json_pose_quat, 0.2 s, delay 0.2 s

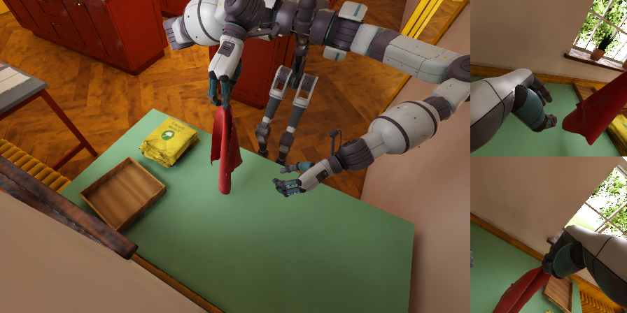R 792 -19 528, 18 1 -98, 98 0 18, 0, tips 20 50 153, 31 62 155, 5 59 154. L 784 213 277, 0 -77 -64, -100 0 0, 34, tips 22 -31 153, 30 -85 155, 6 -85 155. Base. Camera 1227 246 974, -51 -26 -82, -48 88 2
{"right": {"position": [0.792, -0.019, 0.528], "rotation": [0.062, 0.703, 0.705, 0.067], "gripper": 0.000, "thumb": [0.020, 0.050, 0.153], "index": [0.031, 0.062, 0.155], "middle": [0.005, 0.059, 0.154]}, "left": {"position": [0.784, 0.213, 0.277], "rotation": [0.300, 0.640, -0.640, 0.300], "gripper": 0.034, "thumb": [0.022, -0.031, 0.153], "index": [0.030, -0.085, 0.155], "middle": [0.006, -0.085, 0.155]}, "base": [0.000, 0.000, 0.000]}

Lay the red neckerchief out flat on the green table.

{"right": {"position": [0.789, -0.020, 0.531], "rotation": [0.059, 0.670, 0.737, 0.069], "thumb": [0.024, 0.070, 0.146], "index": [0.029, 0.048, 0.149], "middle": [0.006, 0.054, 0.151]}, "left": {"position": [0.781, 0.212, 0.273], "rotation": [0.316, 0.632, -0.632, 0.317], "middle": [0.006, -0.086, 0.154]}}
